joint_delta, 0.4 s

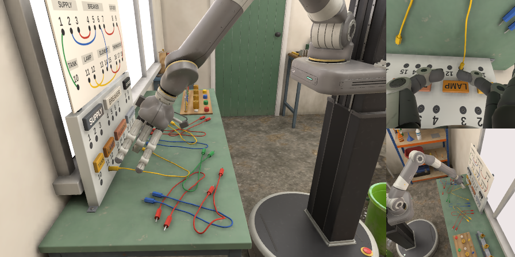R joints -39 52 -23 93 -3 10 -58, 758 211 109, 54 -5 -84, 9 100 0, 22, tips 0 -24 158, 30 125 157, 0 22 160, -30 122 159. Torso joints 819. Camera 622 925 479, -5 -91 -41, -100 7 -4

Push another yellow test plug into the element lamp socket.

R509443445597539492573499t500500500i500500500m500501500r500503497
